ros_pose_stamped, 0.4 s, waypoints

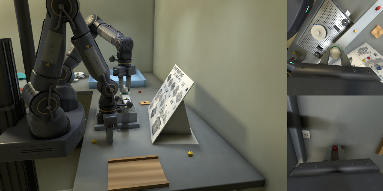R 303 -199 14, 0 0 -100, 18 -98 0, 17. L 389 37 159, 0 0 -100, 80 61 0, 34. Base. Camera 309 -995 451, 16 94 -30, 99 -17 1
right_pose: {position: {x: 0.3030, y: -0.1994, z: 0.0142}, orientation: {x: 0.996, y: 0.090, z: 0.000, w: 0.000}}
right_gripper: {position: 0.0165}
left_pose: {position: {x: 0.3889, y: 0.0368, z: 0.1593}, orientation: {x: -0.444, y: -0.896, z: 0.001, w: 0.001}}
left_gripper: {position: 0.0342}
base: {forward: 0.0000, left: 0.0000, turn_left: 0.000}

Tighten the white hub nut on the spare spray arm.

right_pose: {position: {x: 0.3027, y: -0.1996, z: 0.0141}, orientation: {x: 0.996, y: 0.089, z: 0.002, w: 0.000}}
right_gripper: {position: 0.0000}
left_pose: {position: {x: 0.3896, y: 0.0382, z: 0.1601}, orientation: {x: -0.442, y: -0.897, z: 0.000, w: 0.001}}
left_gripper: {position: 0.0492}
base: {forward: -0.0001, left: -0.0002, turn_left: 0.000}
